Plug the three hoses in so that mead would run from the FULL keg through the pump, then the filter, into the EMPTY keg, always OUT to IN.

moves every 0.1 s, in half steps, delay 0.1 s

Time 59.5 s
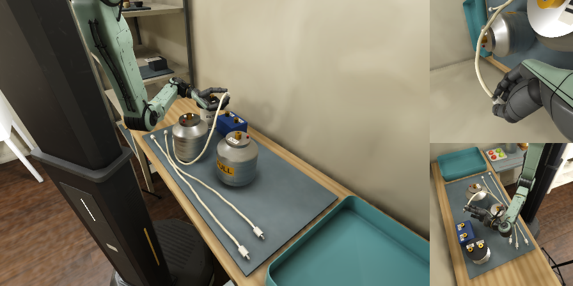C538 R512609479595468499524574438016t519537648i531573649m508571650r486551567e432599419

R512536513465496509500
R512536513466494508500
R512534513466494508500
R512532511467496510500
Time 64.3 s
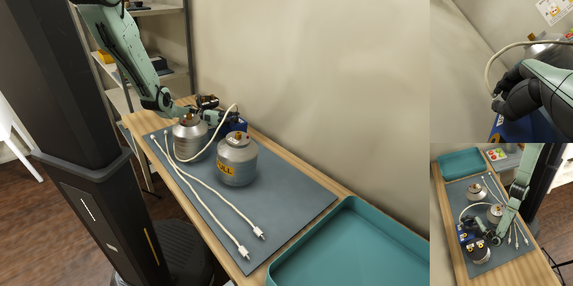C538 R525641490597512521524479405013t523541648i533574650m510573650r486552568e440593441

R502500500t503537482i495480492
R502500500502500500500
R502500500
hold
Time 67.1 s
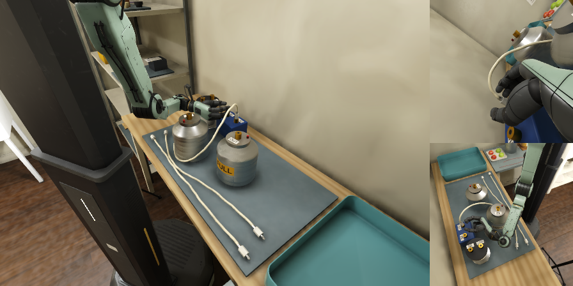C538 R511628496596500526526515405036t520528648i531584650m508584650r487548580e433596433

R480462517535500497500
R483464515535500497500
R485466513535500497500
R487466512536502495500
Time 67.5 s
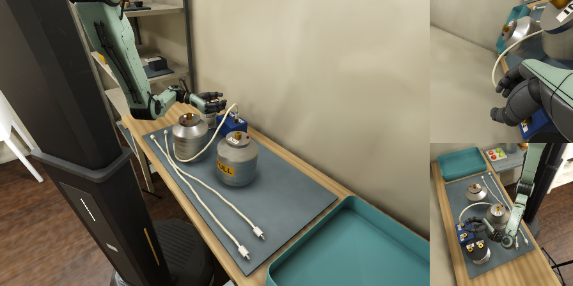C538 R507620500596491525527540412036t520528648i531584650m508584650r487548580e432596432

R488466508536504495500
R489468506537504497500
R489470502537504497500
R492470500536504495500
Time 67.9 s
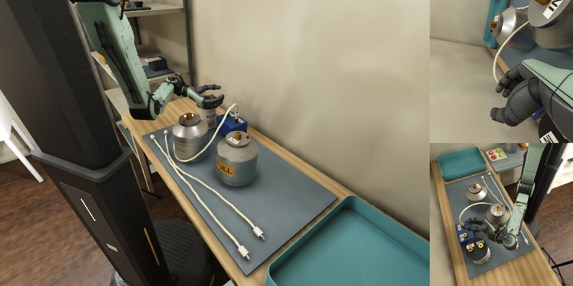C538 R504612502597482519526562426036t520528648i531584650m508584650r487548580e431596432

R494472501536506495500
R494472499533506496500
R494472499533506496500
R494474499536508495500
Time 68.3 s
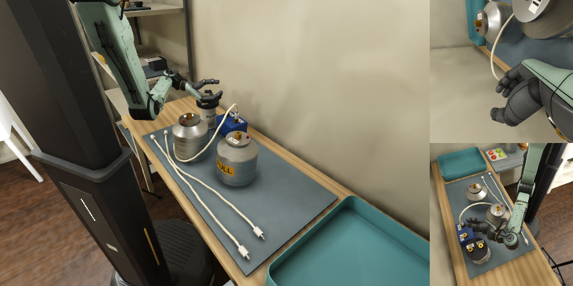C538 R503605501597475509525579444036t520528648i531584650m508584650r487548580e431597432

R496476499536508495500
R496476499536508495500
R496476499536508495500
R496476501533508496500
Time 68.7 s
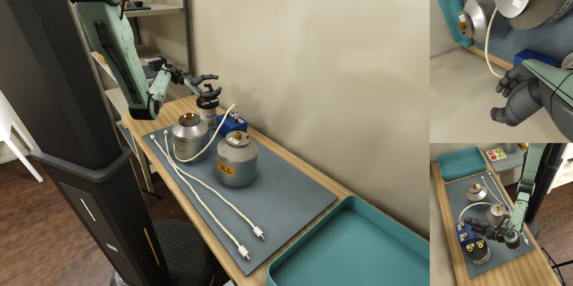C538 R502600500596471495526591466036t520528648i531584650m508584650r487548580e431596433

R496474501533506496500
R495476503531506496500
R497482504527506497500
R497486504519504498500
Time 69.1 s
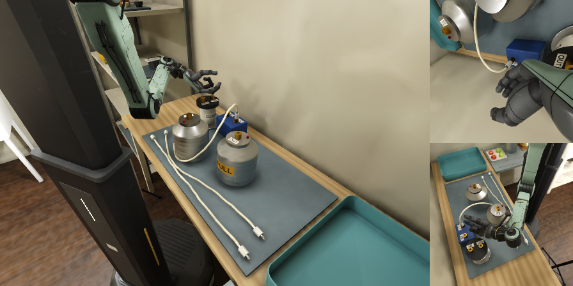C538 R501594500594471483527596488036t520528648i531584650m508584650r487548580e431596434

hold
hold
hold
hold
hold
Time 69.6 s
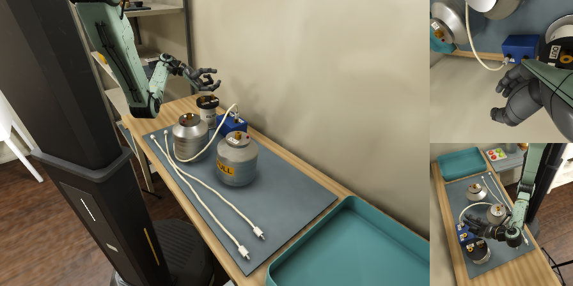C538 R500593500594471480528596493036t520528648i531584650m508584650r487548580e431596435

R500500498
hold
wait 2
B497500500
B488500501
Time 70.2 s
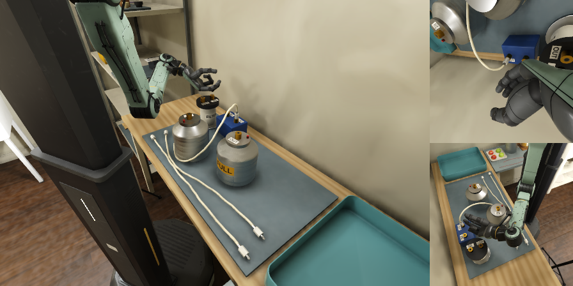C538 R500593500594471480528596493036t520528648i531584650m508584650r487548580e431596434

B475500501
B462500500
B454500500
B449500501
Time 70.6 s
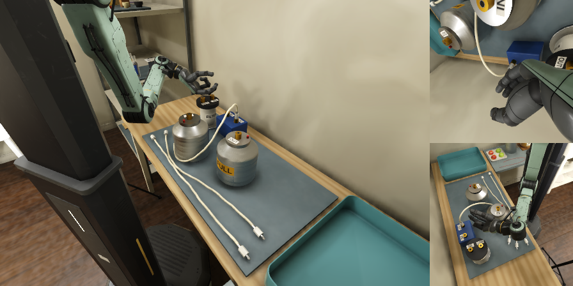C538 R494593486594471480528596493036t520528648i531584650m508584650r487548580e425596420

B448500501
B452500501
B459500501
B468500501
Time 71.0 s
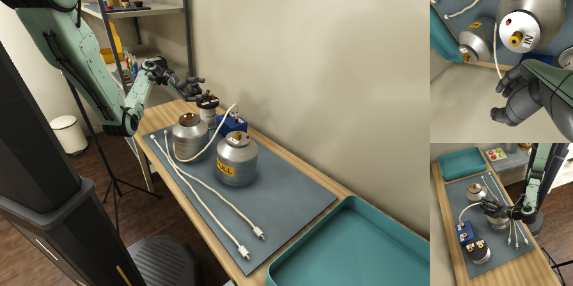C538 R485593467594471481528596494036t520528648i531584650m508584650r487548580e417596401

B480500500
R503504505500500500500
hold
R503504507
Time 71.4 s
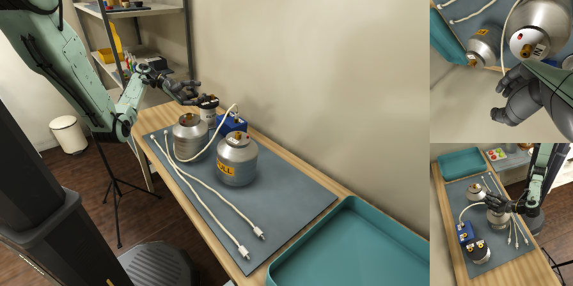C538 R484593462594471481528596494036t520528648i531584650m508584650r487548580e415596396

hold
hold
hold
hold
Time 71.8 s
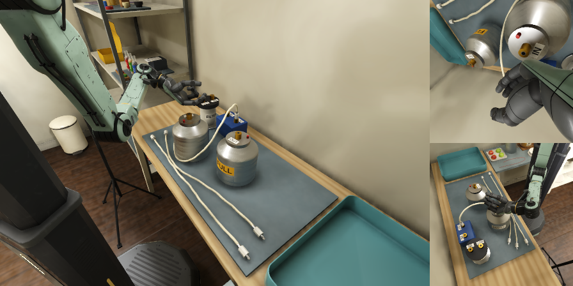C538 R483593462594471481528596494036t520528648i531584650m508584650r487548580e415596396

hold
R498508512510504500500
R492514519522508500500
R489516522530510502500
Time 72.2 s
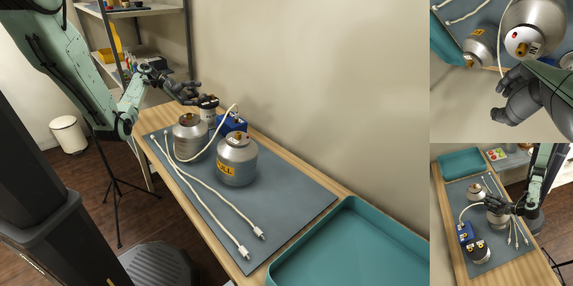C538 R483595464593473476528596501036t520528648i531584650m508584650r487548580e415595399

R491516523534512503500
R493516525534512503500
R493516523535512501500
R492516521534512503500
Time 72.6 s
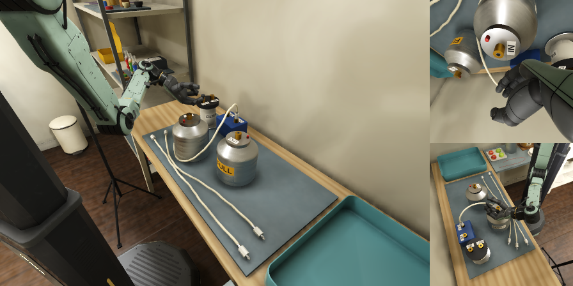C538 R481599469590482461529593523036t520528648i531584650m508584650r487548580e415593404

R490516520534514503500
R487520522534514503500
R486520522534514503500
R484522519534514505500
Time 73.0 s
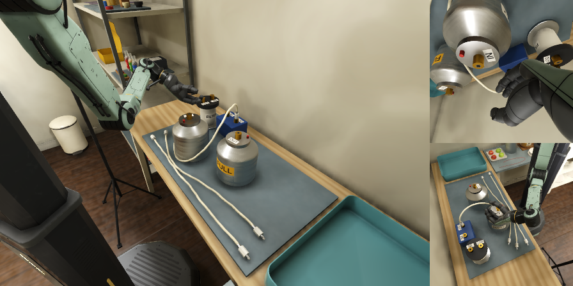C538 R478604473585495448531585543036t520528648i531584650m508584650r487548580e415591409

R482524519534516505500
R480526518534516505500
R478528518532516504500
R476528518532516504500
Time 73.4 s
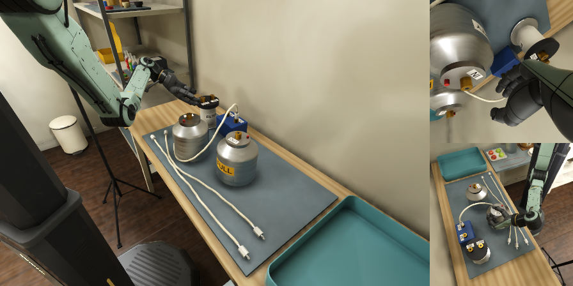C538 R473611477578512439535573559036t520528648i531584650m508584650r487548580e415590412

R476528518532518504500
R474528517532518504500
R473530515531518506500
R473530513531520506500
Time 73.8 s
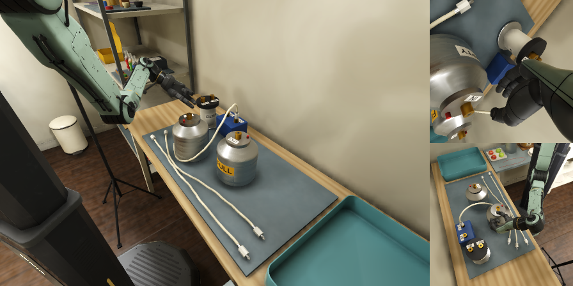C538 R467618481568530433543558569036t520528648i531584650m508584650r487548580e414589414

R473528513531520506500
R473528513531520506500
R471528511531520506500
R471526511529520506500
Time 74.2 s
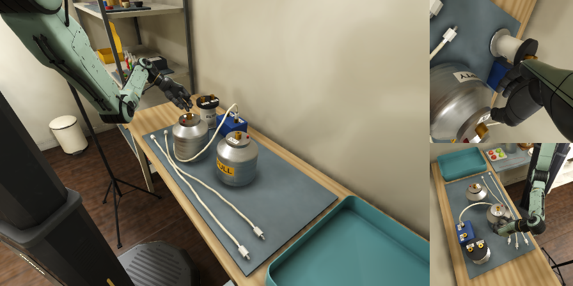C538 R460625483556548433552543574036t520528648i531584650m508584650r487548580e413589414

R474524509529522506500
R474524509529522506500
R474524509529522506500
R474524509529522508500
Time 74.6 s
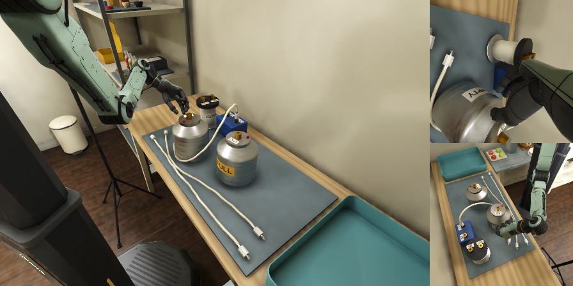C538 R454631486543565437563528572036t520528648i531584650m508584650r487548580e412589413

R474522509529522508500
R474520509529522506500
R476520509529522506500
R476522507527522505500
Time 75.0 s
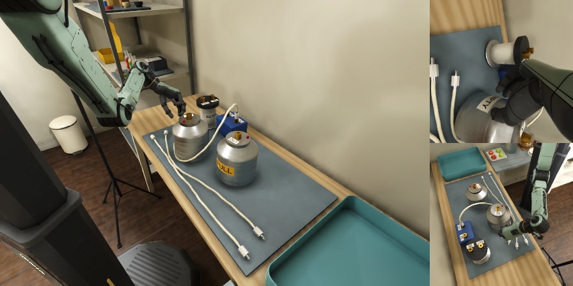C538 R447637488529580448574516566036t520528648i531584650m508584650r487548580e412590410

R476524507527524505500
R476524507529522506500
R478522508529522506500
R476524506529522508500
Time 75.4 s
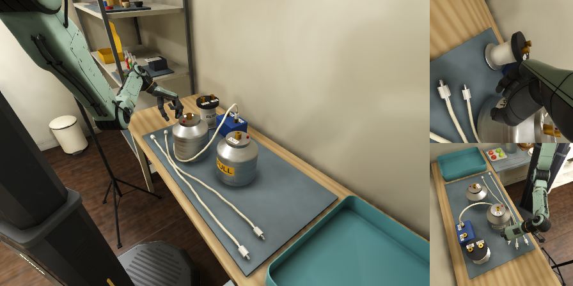C538 R442642491518591462584506554036t520528648i531584650m508584650r487548580e411592407

R476526506529522508500
R477526504529522506500
R479528504529522508500
R479528504527522507500
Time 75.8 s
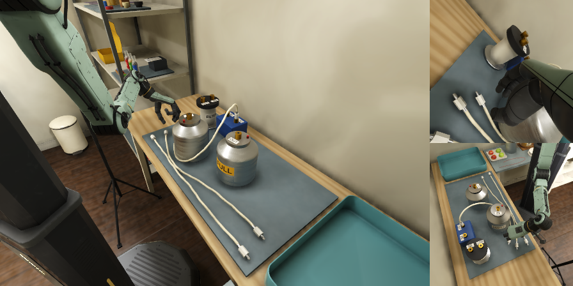C538 R436649493508598481592500539036t520528648i531584650m508584650r487548580e410594402

R479530502527522507500
R479536502529522508500
R480540500527522509500
R484546499521516508500
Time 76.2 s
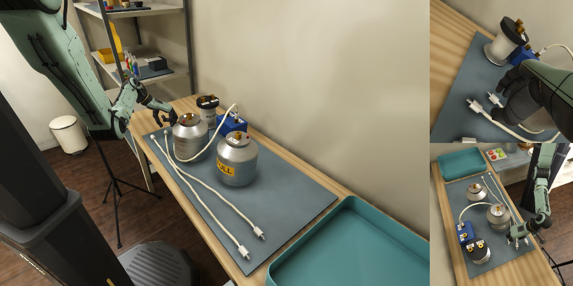C538 R432655494501600499597499525036t520528648i531584650m508584650r487548580e410595398

R490546500515510505500
R495530497508506502500
hold
R500500500
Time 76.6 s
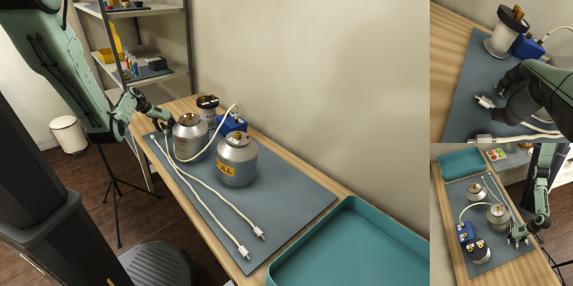C538 R429663494499600509598500518036t520528648i531584650m508584650r487548580e409596395

hold
R500500502
R498510510500502502500
R497522516500504502500
R497526516500504500500
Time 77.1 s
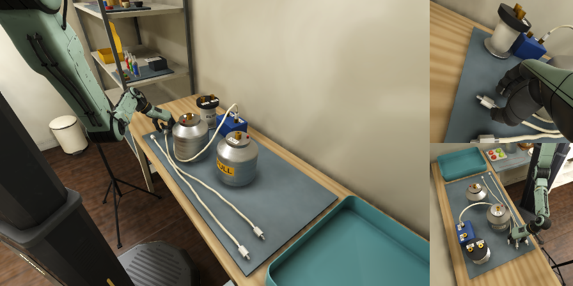C538 R429665496498600509599501517036t520528648i531584650m508584650r487548580e409596396

R495526515500504500500
R496526509
R497522504500502500500
R500514500
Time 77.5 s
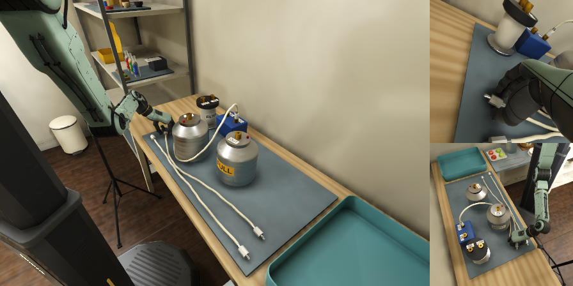C538 R428671498498600508599500514036t520528648i531584650m508583650r487548580e408594402

hold
hold
hold
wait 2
Rt499499500i500499500
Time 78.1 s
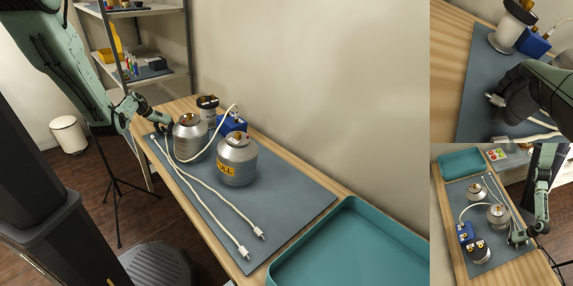C538 R428671498499600508599500514036t520528648i531583650m508583649r487548580e408594402

Rt499503500i500495500m500497500
Rt500504500i500494500m500496500
Rt500504500i500494500
Rt500504500i500494500m500495500
Rt500503500i500494500m500495500
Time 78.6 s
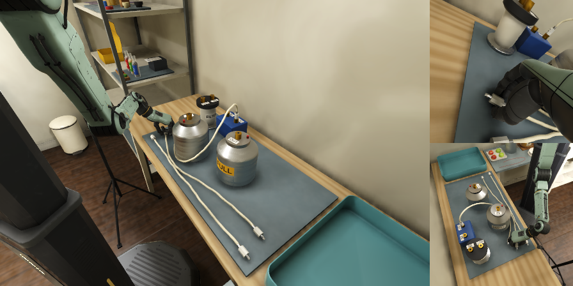C538 R429671498499600508599500514027t520532648i531576650m508580650r487548580e408594402

Rt500503500i500494500m500495500
Rt500504500i500494500m500495500
Rt500501500i500499500m500495500
Rt500499500m500495500
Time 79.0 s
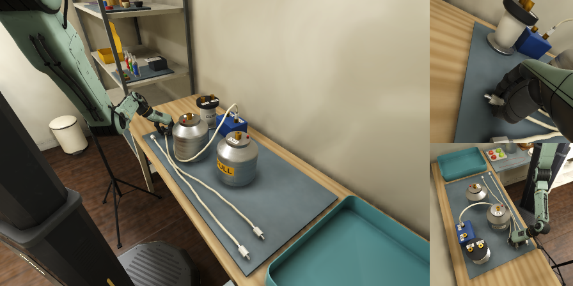C538 R429671498499600508599500514020t519534649i531572651m508576650r487548580e408594402

Rm500494500
Rm500494500
Rm500494499
Rm500493499
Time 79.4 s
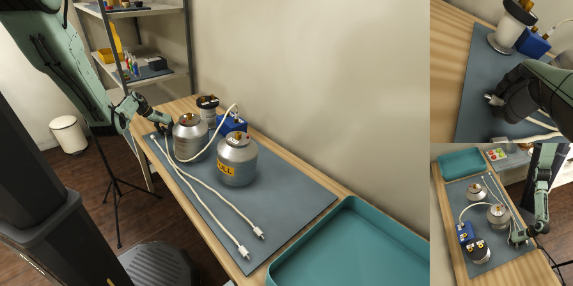C538 R429671498499600508599500514020t519533649i531572650m509572651r487548580e408594402

Rt500502500i500498499m499498499
Rt500509498i499495498m499497498r500500499
Rt501515497i499493498m499495497r500500496
Rt501517496i498492498m500493497
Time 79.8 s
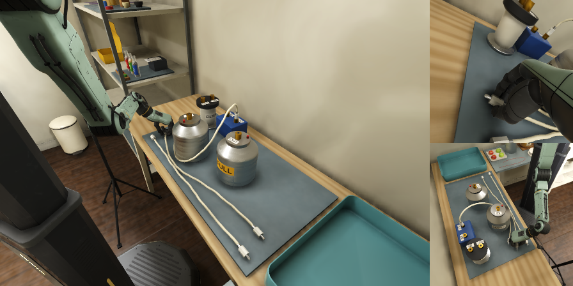C538 R429671498499600508599500514017t519534649i531570650m508571650r487548578e408594402

Rr500500496
R500484498m500492497r500500497
R503454496498498498500m499492497r500500497
R506426489497494495500t501513497i499493498m499493498r500500497
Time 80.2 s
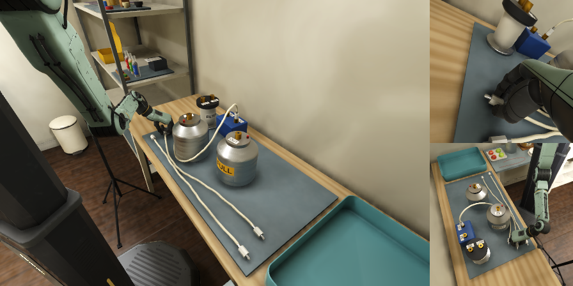C538 R429667498499600508599500515016t519535649i530570650m508570650r487548574e408594400

R511410474495490493500t501511497i499494498m499494498r500501497
R516406458494488491500t501513496i499493497r500501497
R519410447490484488500t501515496i499492497m500493497r500501497
R522418441489482486500
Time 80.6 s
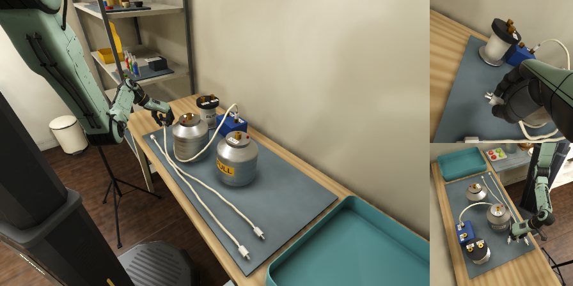C538 R432647489505600504597494524016t519535648i531570650m508570650r487550570e410597390

R523420437487484483500r499501498
R523422433487484481500
R524422431485482481500
R528424432483482480500r500501499
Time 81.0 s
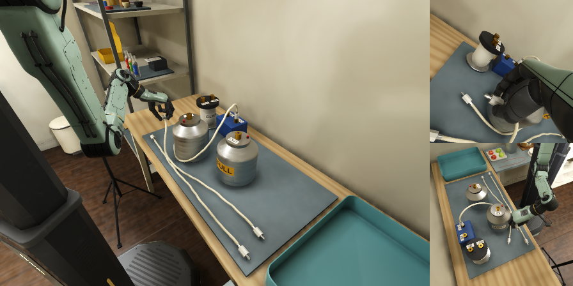C538 R437632477516599497592486536016t519535648i531570650m508570650r486550568e410599381

R534428433482484478500
R541434437478486477500
R551440441474488477500
R560448447472490476500
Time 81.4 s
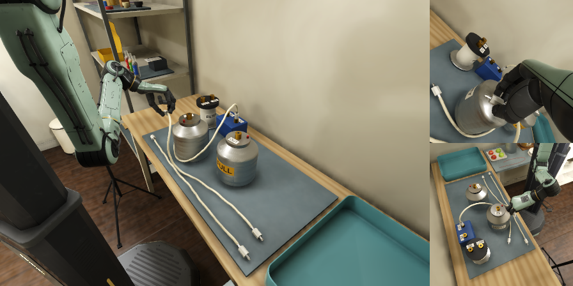C538 R447614460534593485583478551016t519535648i531570650m508570650r486551567e412600371

R567460452470494478500
R574468456470498478500
R578472458467502479500
R580474457467502479500
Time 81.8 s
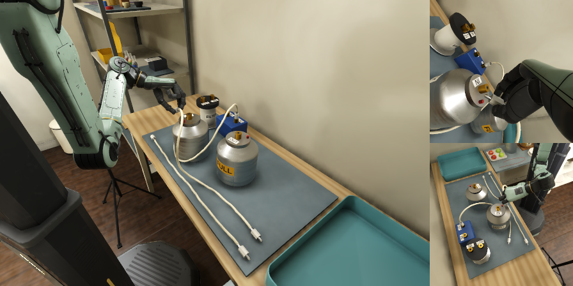C538 R463606449548581466578478558016t519535648i531570650m508570650r486551567e412600370

R583472453467502479500
R583472449467504481500
R585472452467504481500
R587476462467504483500
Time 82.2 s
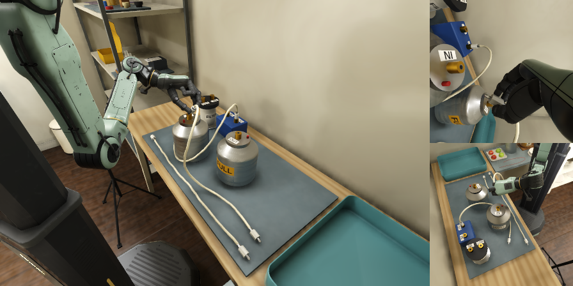C538 R482599437556563446577483561016t519535648i531570650m508570650r486551567e413600370

R588482477467504483500
R593492492467502483500
R599500503466500485500
R598508499466498485500
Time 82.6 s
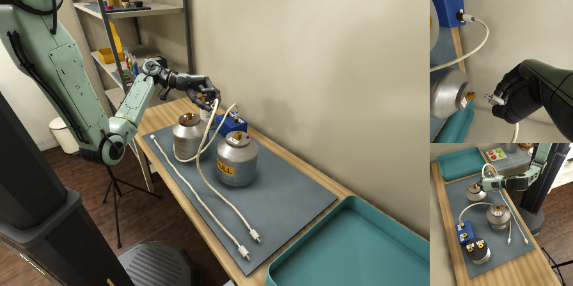C538 R502596433560541431578491562016t519535648i531570650m508570650r486551567e416600376

R592518488469494484500
R575532470471488482500
R554546452473482482500
R530554453480482486500
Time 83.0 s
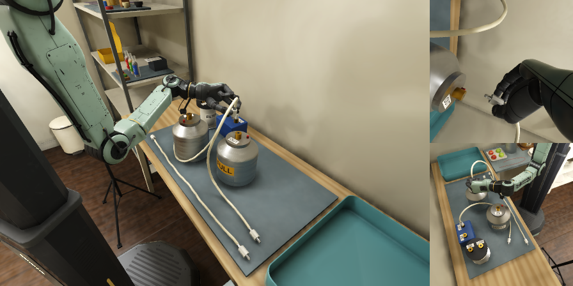C538 R520602427568517428573497568016t519535648i531570650m508570650r486551567e415600373

R511556467487484491500
R501542486
R499520496498496500500
hold
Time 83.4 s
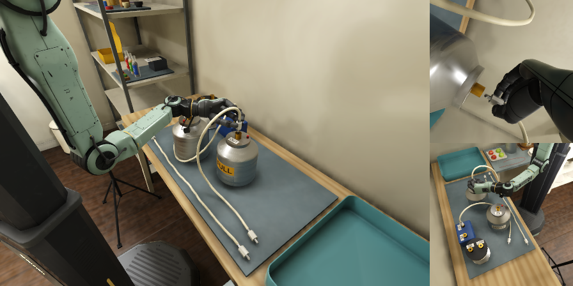C538 R521610422573510433568498573016t519535648i531570650m508570650r486551567e412600366

Rt501513497i499493498m499494498
Rt501511497i499494498m499495498
hold
Rm500495498
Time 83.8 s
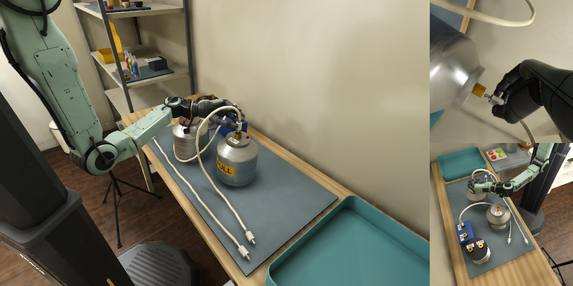C538 R521610422573510433568498574016t519535648i531570650m508570650r486551567e411600366

hold
hold
hold
hold
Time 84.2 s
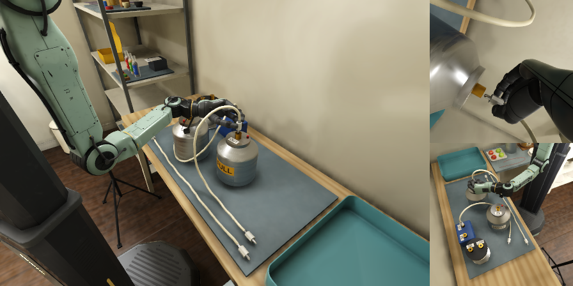C538 R521610422573510433568498574016t519535648i531570650m508570650r486551567e411600366

hold
hold
hold
hold
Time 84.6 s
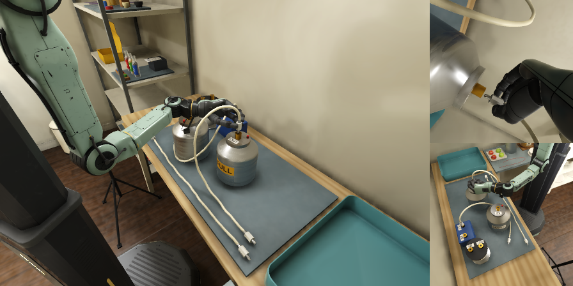C538 R521610422573510433568498574016t519535648i531570650m508570650r486551567e411600366

hold
hold
hold
hold
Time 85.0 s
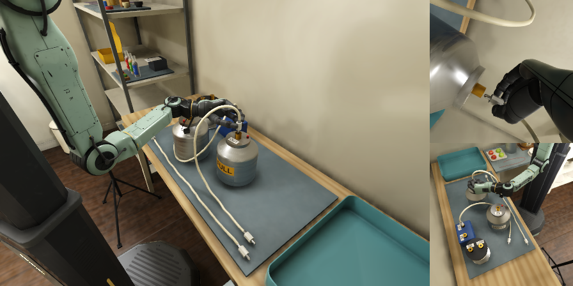C538 R521610422573510433568498574016t519535648i531570650m508570650r486551567e411600366

R500502500507500497500
R500504500511500496500t501518495i498490497m500492497r500500501
R500508500509500498500t502528490i497485494m499487494
R500508500504500499500t503535486i496482492m499484491
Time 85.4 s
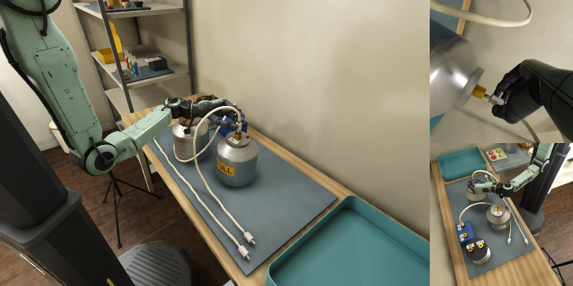C538 R521611422574512433568493573015t519535648i531570650m508570650r486551568e411600366

R500508498t504539484i496480492m499482491
R500510498t505537485r500500499
R500510500500500500500t504530489i497484494m498486493r500501499
R498512498t504533487i496481492m497483492
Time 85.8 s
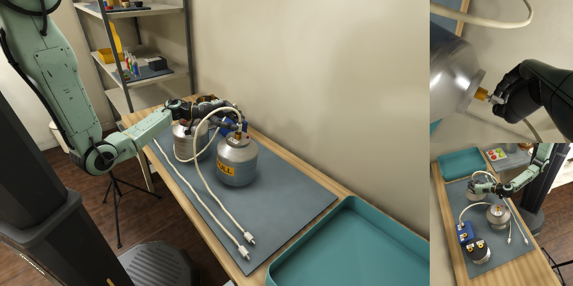C538 R521612422574512434567492573014t519537648i531570650m509570650r486552567e411600366

R498512498502500500500t505537484i495479491m497481490
R498512498t506539483i496478490m499481490
R498510498502500500500i496478490
R500510498504500501500t506541482m501479489
